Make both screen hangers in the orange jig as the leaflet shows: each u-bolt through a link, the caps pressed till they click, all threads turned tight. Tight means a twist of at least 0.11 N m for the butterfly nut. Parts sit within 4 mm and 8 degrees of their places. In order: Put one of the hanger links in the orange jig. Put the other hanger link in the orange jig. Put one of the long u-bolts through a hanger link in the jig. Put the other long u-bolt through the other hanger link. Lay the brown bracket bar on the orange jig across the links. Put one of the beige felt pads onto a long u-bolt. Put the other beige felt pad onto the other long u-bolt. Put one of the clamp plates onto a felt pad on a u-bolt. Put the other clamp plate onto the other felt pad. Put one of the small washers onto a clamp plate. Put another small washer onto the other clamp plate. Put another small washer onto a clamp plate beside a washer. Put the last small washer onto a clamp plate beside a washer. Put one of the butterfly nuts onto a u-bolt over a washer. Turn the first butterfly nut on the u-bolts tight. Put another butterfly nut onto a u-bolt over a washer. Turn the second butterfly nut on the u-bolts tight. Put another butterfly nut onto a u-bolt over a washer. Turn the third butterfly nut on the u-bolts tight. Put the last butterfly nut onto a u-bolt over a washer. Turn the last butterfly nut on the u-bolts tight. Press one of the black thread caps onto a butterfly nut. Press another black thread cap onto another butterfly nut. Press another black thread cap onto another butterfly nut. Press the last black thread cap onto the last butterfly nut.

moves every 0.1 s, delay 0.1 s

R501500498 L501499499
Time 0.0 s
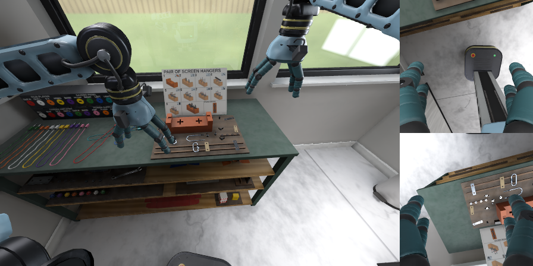C543 R555545348500600500401500515112t519434631i519566631m481566631r481434631e576512277 L464568314500600500599500485112t519566631i519434631m481434631r481566631e395526283 E509543

R501498498 L501497499
R501492498e499493502 L500491499e501492501
R500483499e498484502 L500483499e500483501
R500473499e498476502 L500473498e500474501
R500466498e496472502 L501466498e501469501
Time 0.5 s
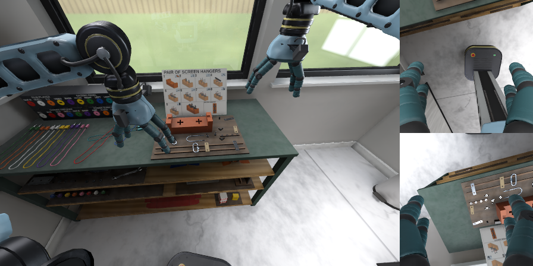C544 R555545348500600500401500515112t519434631i519566631m481566631r481434631e575511277 L464567314500600500599500485112t519566631i519434631m481434631r481566631e395525283 E509543

R500465498e496471502 L501465498e502468501
R501466498e496471502 L501466499e502469501
R501468498e497472502 L500469499e501470501
R501470498e498473502 L500470499e501471501
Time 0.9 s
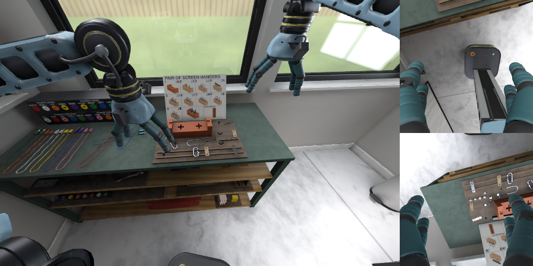C543 R555544348500600500401500515112t519434631i519566631m481566631r481434631e575512277 L464566314500600500599500485112t519566631i519434631m481434631r481566631e395526283 E509543

R500471498e499473502 L500471499e501471501
R500473498e500473501 L500472499e500471501
R501478498e503472501 L501477499e500473501
R501486499e502481501 L501485498
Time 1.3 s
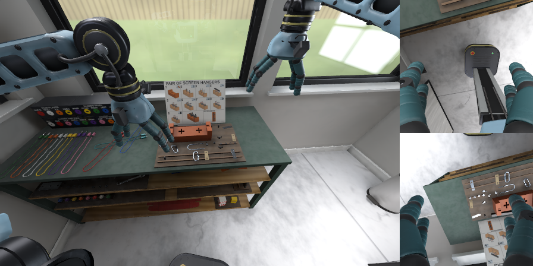C543 R555544348500600500401500515112t519434631i519566631m481566631r481434631e575511277 L464566314500600500599500485112t519566631i519434631m481434631r481566631e395525283 E509543

hold
hold
hold
L500499499
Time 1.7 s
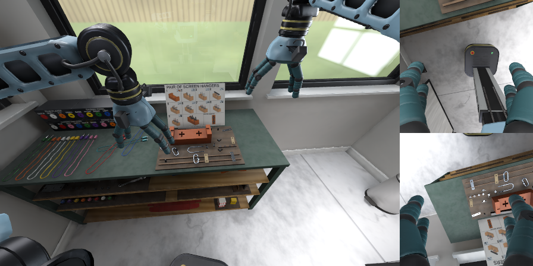C543 R555546348500600500401500515112t519434631i519566631m481566631r481434631e575512277 L464568314500600500599500485112t519566631i519434631m481434631r481566631e395526283 E509543

hold
hold
B502501502
B508503511
B517506524
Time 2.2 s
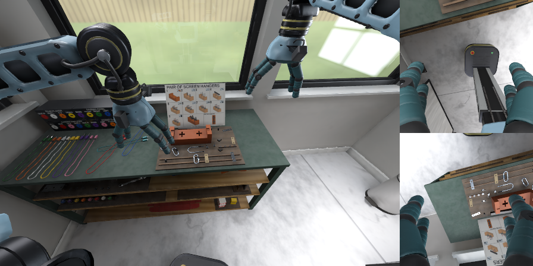C543 R555545348500600500401500515112t519434631i519566631m481566631r481434631e575512278 L463568314500600500599500485112t519566631i519434631m481434631r481566631e394526284 E509543

B526510538
B535513550
B542517560
B547519568
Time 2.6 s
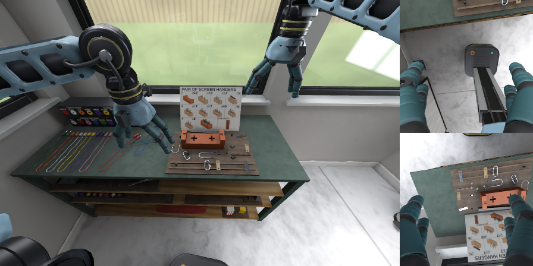C543 R555546349500600500401500515112t519434631i519566631m481566631r481434631e574512278 L464568314500600500599500485112t519566631i519434631m481434631r481566631e394526284 E509543

R498498498 B550521573
B551521575
B551521574
B549520570
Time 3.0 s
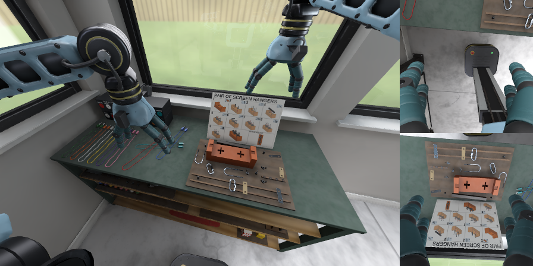C544 R555545348500600500401500515112t519434631i519566631m481566631r481434631e575512277 L464568314500600500599500485112t519566631i519434631m481434631r481566631e395526283 E509543

B545519564
B538516556
B531512546
B523508534
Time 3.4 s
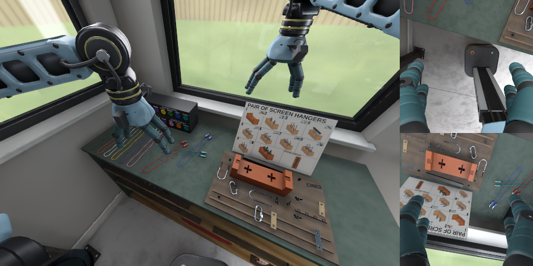C544 R555546347500600499401500515112t519434631i519566631m481566631r481434631e576511275 L464568313500600500599500485112t519566631i519434631m481434631r481566631e395526281 E509543

B514505520
hold
hold
hold
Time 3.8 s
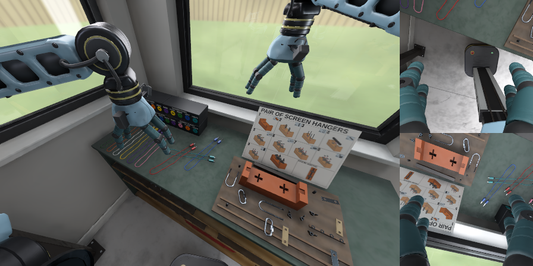C544 R555545347500600500401500515112t519434631i519566631m481566631r481434631e576511276 L464568313500600500599500485112t519566631i519434631m481434631r481566631e395526282 E509543

hold
hold
hold
hold
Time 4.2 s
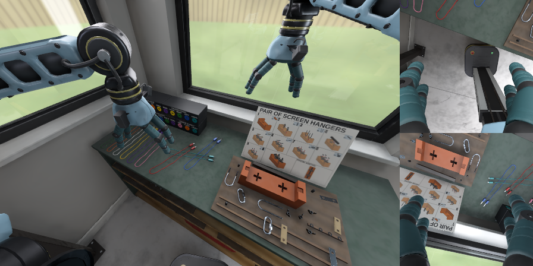C543 R555545348500600500401500515112t519434631i519566631m481566631r481434631e575512277 L464568314500600500599500485112t519566631i519434631m481434631r481566631e395526283 E509543

hold
hold
E495502
E475509
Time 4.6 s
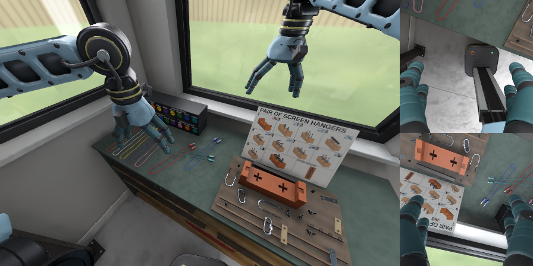C544 R555545348500600500401500515112t519434631i519566631m481566631r481434631e575512277 L463568314500600500599500485112t519566631i519434631m481434631r481566631e395526283 E509543

E443519
E409531
E383539
E373543
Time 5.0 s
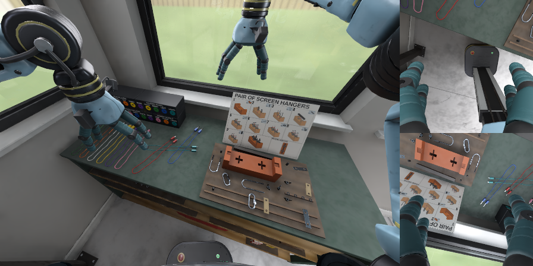C550 R517543360500600500401500484112t519434631i519566631m481566631r481434631e558510299 L440566300500600500599500516112t519566631i519434631m481434631r481566631e384524249 E491549

E380541
E404533
E440520
hold
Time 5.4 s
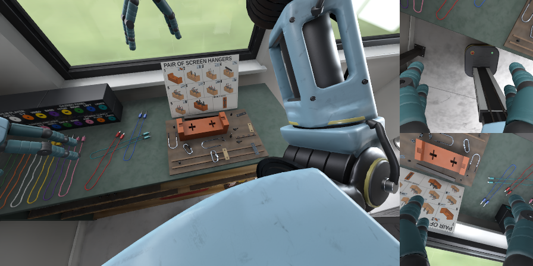C558 R460541357500600500417500444112t519434631i519566631m481566631r481434631e524507319 L417563269500600500583500556112t519566631i519434631m481434631r481566631e387522200 E466558

hold
hold
hold
hold
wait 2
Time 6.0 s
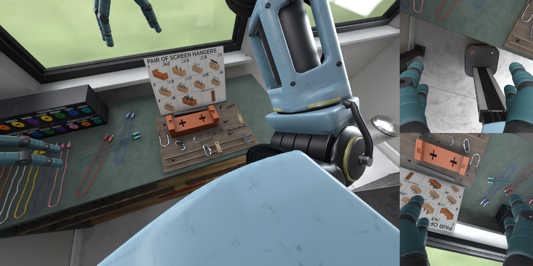C559 R455541355500600500420500441112t519434631i519566631m481566631r481434631e520507320 L415563266500600500580500560112t519566631i519434631m481434631r481566631e389522196 E464558

R500501498499498501500
R495504496498494504500
R487508493495487510500e503503504
R478512488493480516500e508504507
R469514482491473524500e512505510
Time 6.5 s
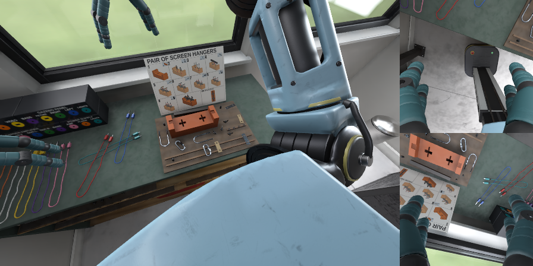C559 R452543353493600495427492432112t519434631i519566631m481566631r481434631e521507321 L415563266500600500580500560112t519566631i519434631m481434631r481566631e389522196 E464558

R461513475490467532500e516506513
R455509468489464540500e521508515
R451501463490464549500e525509517
R451490461492467556500e529511518
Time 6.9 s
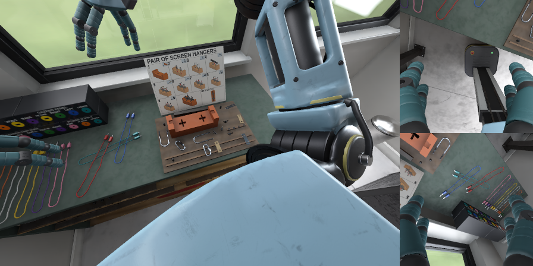C559 R438546344462590476464462414112t519434631i519566631m481566631r481434631e527509325 L415563266500600500580500559112t519566631i519434631m481434631r481566631e389522196 E464558

R453479464495474562500e533514519
R459469474499485565500e537517519
R468464489502498565500e540519518
R480467508506513559500e542521517
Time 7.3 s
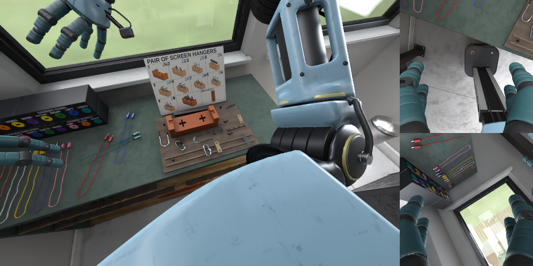C559 R422538334423549460515453413112t519434631i519566631m481566631r481434631e537513330 L415563266500600500580500560112t519566631i519434631m481434631r481566631e389522196 E464558

R494482528510527547500e542523515
R508508545513538530500e541527514
R524540557514545511500e539530513
R540572560513547491500e537533511
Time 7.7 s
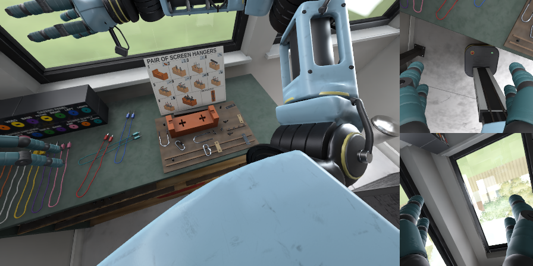C559 R421536346401514493502468405112t519434631i519566631m481566631r481434631e550520335 L415563266500600500580500560112t519566631i519434631m481434631r481566631e389522196 E464558

R558597556509544473500e535534509
R576615544503539458500e535535506
R593622527495531448500e535535503
R606617507487523444500e536533499
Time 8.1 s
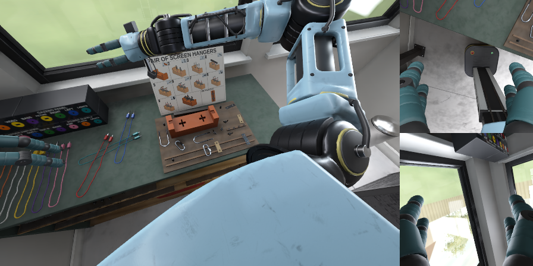C559 R440567363417543536453483414112t519434631i519566631m481566631r481434631e562531337 L415563266500600500580500560112t519566631i519434631m481434631r481566631e389522196 E464558

R613603488481516444500e535533496
R614585472476510447500e534530493
R609566461474505452500e534524490
R601548455473500457500e530520489
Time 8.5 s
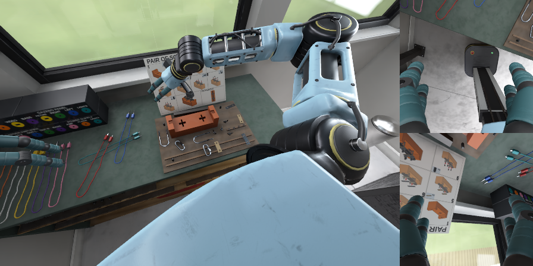C559 R471595360454582534436496423112t519434631i519566631m481566631r481434631e571539336 L415563266500600500580500560112t519566631i519434631m481434631r481566631e389522196 E464558

R589533454475497464500e526515488
R574520457477496470500e521513490
R559511464481496477500
R543505473485496483500
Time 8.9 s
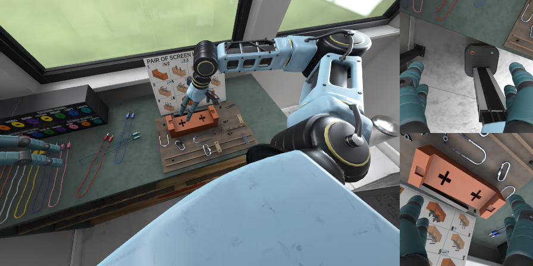C559 R501606345490599508437500422112t519434631i519566631m481566631r481434631e582546331 L415563266500600500580500560112t519566631i519434631m481434631r481566631e388522196 E464558

R527502483491497489500
L500500499
hold
hold
